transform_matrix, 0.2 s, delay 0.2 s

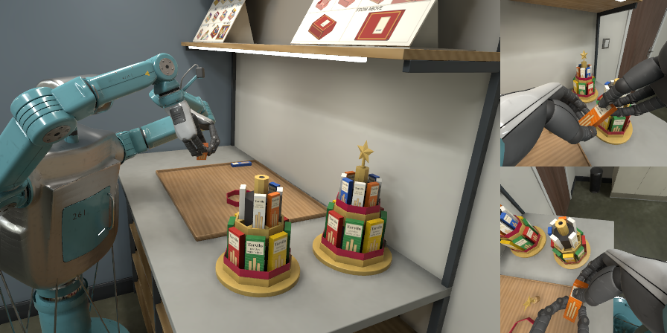R 536 49 308, 13 69 -72, 39 -70 -60, 10, tips 16 35 124, 21 60 125, 5 59 125. L 515 90 281, 32 -55 -77, -87 -50 -1, 23, tips 15 -27 124, 21 -65 125, 3 -65 125. Base. Camera 962 -797 568, -31 90 -32, 94 33 3
right matrix: 0.911 0.391 0.134 0.536 0.199 -0.700 0.686 0.049 0.362 -0.598 -0.715 0.308; gripper: 0.010; thumb: 0.016 0.035 0.124; index: 0.021 0.060 0.125; middle: 0.005 0.059 0.125
left matrix: 0.380 -0.867 0.323 0.515 -0.668 -0.498 -0.553 0.090 0.641 -0.005 -0.768 0.281; gripper: 0.023; thumb: 0.015 -0.027 0.124; index: 0.021 -0.065 0.125; middle: 0.003 -0.065 0.125
base: 0.000 0.000 0.000

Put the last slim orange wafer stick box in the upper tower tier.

right matrix: 0.910 0.391 0.135 0.537 0.200 -0.701 0.685 0.048 0.362 -0.596 -0.716 0.310; gripper: 0.000; thumb: 0.016 0.046 0.121; index: 0.020 0.054 0.123; middle: 0.005 0.055 0.124
left matrix: 0.379 -0.867 0.323 0.514 -0.667 -0.498 -0.554 0.092 0.641 -0.006 -0.767 0.284; gripper: 0.025; thumb: 0.015 -0.026 0.124; index: 0.021 -0.066 0.125; middle: 0.004 -0.066 0.125
base: 0.000 0.000 -0.001
